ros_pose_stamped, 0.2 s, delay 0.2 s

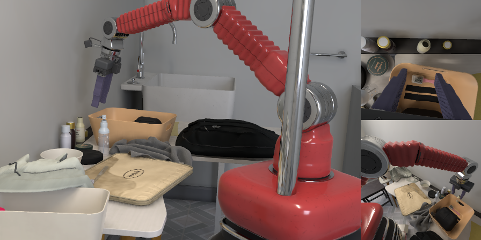R 783 192 159, 24 10 -97, 59 -80 7, 54. Camera -804 1107 498, 76 -62 -21, -62 -78 4
pose: {position: {x: 0.7830, y: 0.1916, z: 0.1589}, orientation: {x: -0.940, y: -0.315, z: -0.130, w: 0.008}}
gripper: {position: 0.0539}

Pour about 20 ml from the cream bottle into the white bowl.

pose: {position: {x: 0.7997, y: 0.2000, z: 0.1524}, orientation: {x: -0.947, y: -0.274, z: -0.163, w: 0.045}}
